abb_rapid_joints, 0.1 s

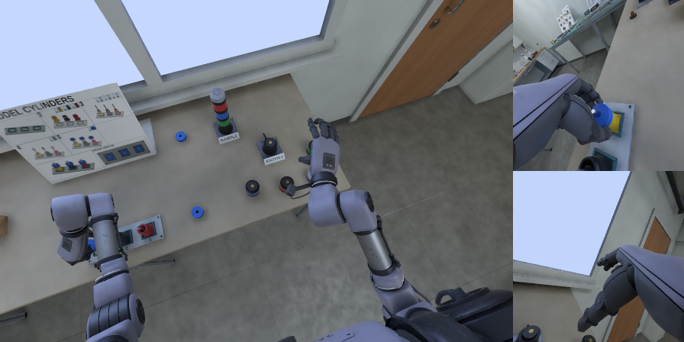R joints -19 14 140 148 50 -125, 457 -266 1124, 72 -12 -68, 57 -46 68, 96, tips 15 -12 123, 26 105 124, 5 106 125, -16 106 122, -40 102 103. L joints 21 16 66 -17 -108 120, 431 498 918, 0 0 -100, 65 -76 0, 43, tips 15 -18 124, 23 -76 125, 5 -76 125, -11 -40 66, -27 -38 59. Torso joints 598. Base. Camera 213 -19 1685, 34 -12 -93, -34 -94 0
T_ROB_R: MoveAbsJ [-18.9,13.9,140.1,148.1,50.0,-125.1], vmax, fine, tool0;
T_ROB_R: g_MoveTo 96.0;
T_ROB_R: Set_thumb [15.0,-12.0,123.1];
T_ROB_R: Set_index [25.9,105.4,124.4];
T_ROB_R: Set_middle [5.0,106.3,125.3];
T_ROB_R: Set_ring [-16.1,106.2,121.7];
T_ROB_R: Set_little [-39.7,102.0,103.2];
T_ROB_L: MoveAbsJ [20.8,15.5,66.4,-17.0,-107.8,119.6], vmax, fine, tool0;
T_ROB_L: g_MoveTo 43.4;
T_ROB_L: Set_thumb [15.3,-17.6,124.3];
T_ROB_L: Set_index [23.1,-76.0,125.3];
T_ROB_L: Set_middle [5.0,-76.0,125.4];
T_ROB_L: Set_ring [-11.3,-40.0,65.6];
T_ROB_L: Set_little [-27.1,-37.7,59.3];
Set_torso [597.8];
Set_base [0.0,0.0,0.0];

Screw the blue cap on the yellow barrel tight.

T_ROB_R: MoveAbsJ [-19.0,14.0,140.1,148.1,50.1,-125.0], vmax, fine, tool0;
T_ROB_L: MoveAbsJ [18.7,15.4,69.3,-18.5,-105.7,114.6], vmax, fine, tool0;
T_ROB_L: g_MoveTo 25.2;
T_ROB_L: Set_thumb [15.3,-21.6,124.3];
T_ROB_L: Set_index [23.1,-71.0,125.3];
T_ROB_L: Set_middle [5.0,-71.1,125.4];
T_ROB_L: Set_ring [-11.5,-40.1,65.3];
T_ROB_L: Set_little [-27.3,-37.7,59.4];
